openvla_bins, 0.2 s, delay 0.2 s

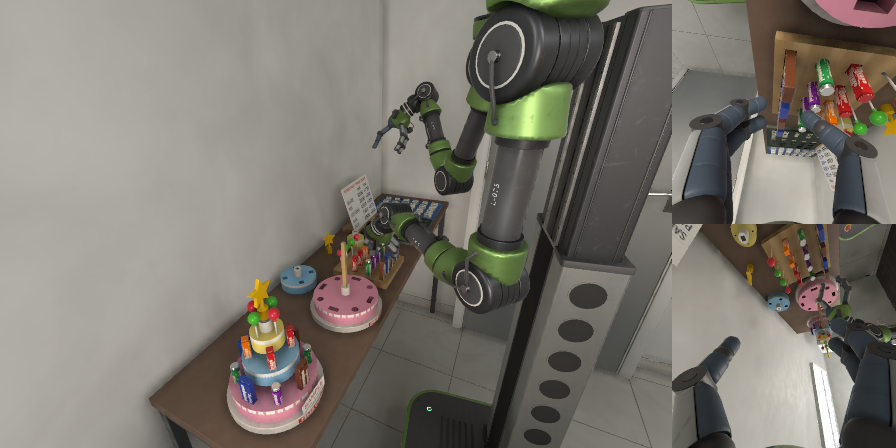R 196 -298 1209, -43 90 -2, 65 29 -70, 100, tips 0 -59 146, 12 58 147, -12 58 147. L 164 96 1085, 27 59 76, -89 -15 43, 37, tips 0 28 145, 12 -27 147, -12 -27 147. Base. Camera 1514, -5 -90 -42

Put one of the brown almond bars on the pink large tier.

128 128 128 128 128 128 202 128 128 128 128 128 128 128 128 128 128 128 128 128 128 128 76 128 128 128 128 128 128 128 128 128 128 128 128
